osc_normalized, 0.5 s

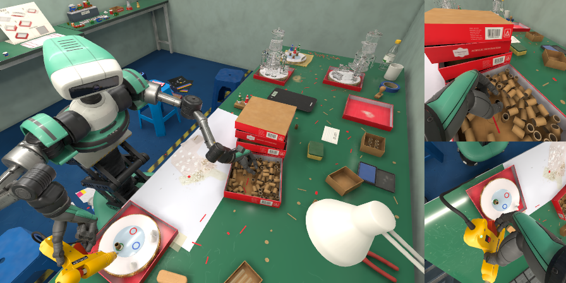R 503 -403 217, 43 -60 -68, -13 70 -70, 61, tips 15 10 125, 24 89 125, 6 83 125, -10 43 56, -22 42 50. L 753 215 49, 64 4 -77, 7 -100 1, 9, tips 15 -30 124, 16 -64 126, 6 -43 74, -10 -40 66, -21 -39 59. Base. Camera 923 -393 809, -38 61 -70, 86 52 -2

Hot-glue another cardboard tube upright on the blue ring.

[0.000, 0.000, 0.000, 0.000, 0.000, 0.000, 0.04, 0.000, 0.000, 0.000, 0.000, 0.000, 0.000, 0.000, 0.000, 0.000, 0.000, 0.000, 0.000, 0.000, 0.000, 0.000, 0.002, 0.000, -0.038, 0.007, -0.012, -0.014, 0.77, 0.002, 0.011, -0.001, -0.005, -0.018, -0.001, 0.000, 0.000, 0.000, 0.000, 0.000, 0.000, 0.000, 0.000, 0.000, 0.000, 0.000, 0.000]
